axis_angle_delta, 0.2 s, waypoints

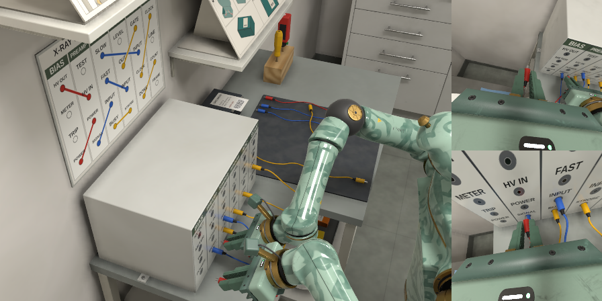R 612 84 936, 76 -11 -64, -14 -99 0, 12. L 571 281 1067, 76 -9 -64, -13 -99 -1, 12. Base. Camera 436 842 1891, 19 -74 -65, -97 -24 0

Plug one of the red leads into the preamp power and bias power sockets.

right position: 1.2 -0.3 0.1; rotation: 0.25 -0.97 -0.04 0.5; gripper: 0.0
left position: 0.0 0.0 0.0; gripper: 0.0
base: 0.0 0.0 0.0
